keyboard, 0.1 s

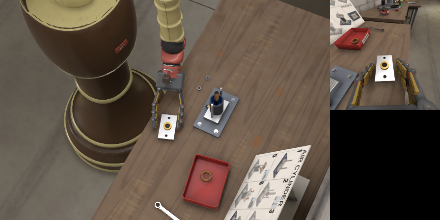R -126 1737 784, -12 60 -79, -99 0 15, 70. Camera 1767, -7 90 43, 100 8 0

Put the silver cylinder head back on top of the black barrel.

> x22
